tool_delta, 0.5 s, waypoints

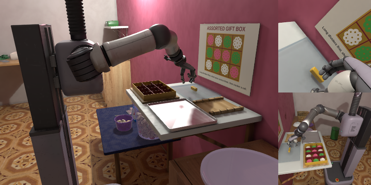R 251 313 1085, -1 100 -1, 96 1 28, 29, tips 13 18 105, 20 60 105, 5 60 105, -8 34 56. Base. Camera 382, -1 32 95, 100 4 0

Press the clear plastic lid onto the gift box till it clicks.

R494541513499501500497t500501500i500498500m500499500r501500500 B500500500
